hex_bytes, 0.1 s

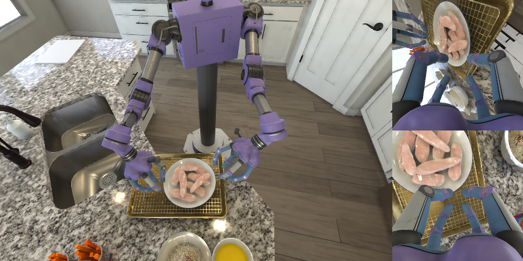R -221 801 332, 38 89 -26, -80 18 -57, 39, tips 0 -29 179, 29 0 179, 0 29 179, -31 0 179. L 74 769 374, -69 68 -27, 25 56 79, 68, tips 0 44 179, 44 0 179, 0 -44 179, -44 0 179. Camera 892, -5 79 61, 100 6 0

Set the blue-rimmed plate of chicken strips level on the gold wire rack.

8158627E172B814825CD180080080080080080080080080080080080080380C730800800800A4E800800800800800800800800800800800800
